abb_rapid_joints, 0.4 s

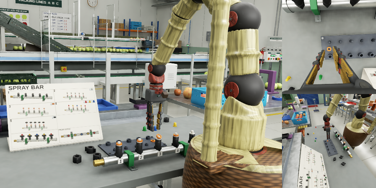R joints -3 9 38 100 0 34 3, 518 25 940, -2 0 -100, 1 100 0, 31. Torso joints 265. Base. Camera -601 763 1337, 85 -50 -18, -50 -87 4
MoveAbsJ [-2.8,8.6,37.9,100.0,0.0,34.1,3.2], vmax, fine, tool0;
g_MoveTo 31.4;
Set_torso [265.3];
Set_base [0.0,0.0,0.0];

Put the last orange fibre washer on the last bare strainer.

MoveAbsJ [-2.7,11.4,39.4,98.4,-0.1,30.5,3.2], vmax, fine, tool0;
Set_base [0.2,0.0,0.0];
